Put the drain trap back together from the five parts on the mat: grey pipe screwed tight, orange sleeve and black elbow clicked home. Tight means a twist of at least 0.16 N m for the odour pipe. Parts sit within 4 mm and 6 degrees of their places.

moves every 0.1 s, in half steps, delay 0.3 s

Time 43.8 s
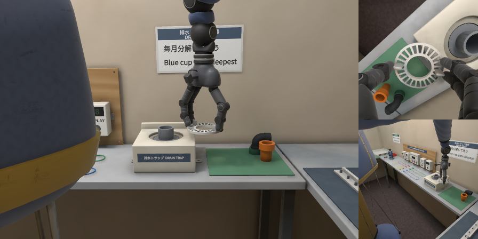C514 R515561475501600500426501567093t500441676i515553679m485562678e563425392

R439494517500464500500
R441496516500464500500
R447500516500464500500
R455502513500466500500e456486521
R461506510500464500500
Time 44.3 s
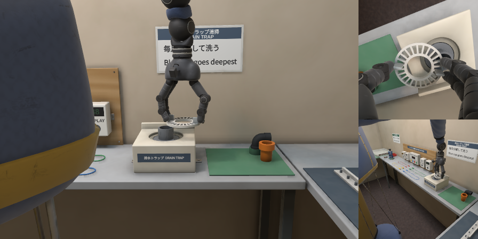C514 R499557480501600500408501539093t500441676i515553679m485562678e551421399

R469506507500464500500
R478508504500464500500
R486508501502472502500
R494504501
R498502498500498500500
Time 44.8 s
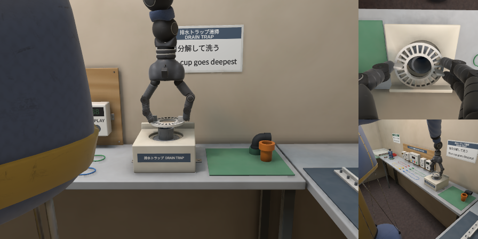C514 R488558484501600499400501506093t500441676i515553679m485562678e539418405

R500500498
hold
R500508498
R502524498e516536500
R504532496e520552502
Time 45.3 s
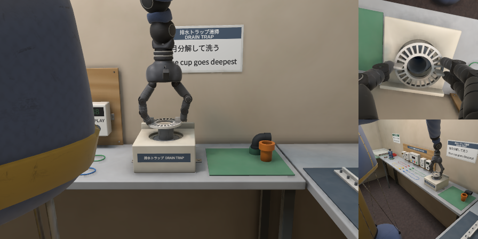C514 R487559484501600500400501493093t500441676i515553679m485562678e538417405

R504532496
R500528498
R498526498
R498522498
R498516498
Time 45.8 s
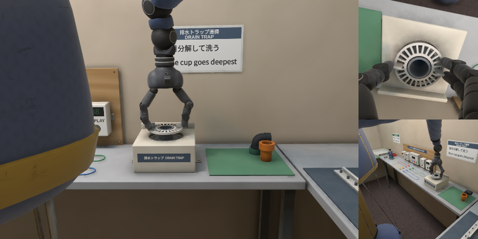C514 R488564484500600500400500494093t500441676i515553679m485562678e541425406

R498512498
R498510500
hold
hold
Rt500529497i500479497m500471498
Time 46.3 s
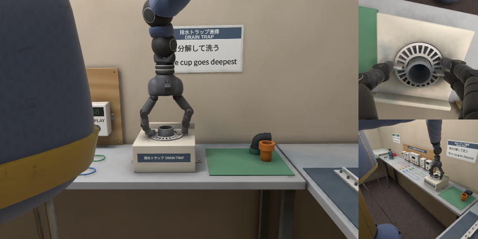C514 R488569484501600500400501494093t500441676i515553679m485562678e540429406

Rt500510500i500493500m500490501
Rt500499500i500501500m500501500
Rt500498500i500503500m500502500
Rt500497500i500504500m500503500
R498502498t500496500i500506500m500504500
Rt500491500i500516500m500509500
